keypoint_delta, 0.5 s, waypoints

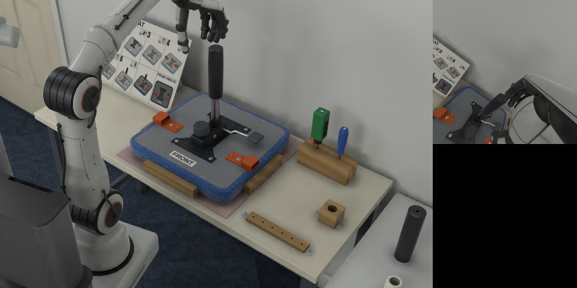R -56 827 1480, 1 100 0, 61 -1 79, 73, tips 22 19 176, 30 113 178, 5 114 177, -18 113 173, -39 117 155. Base. Camera 1298, 0 64 77, 100 0 0

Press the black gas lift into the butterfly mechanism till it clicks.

done
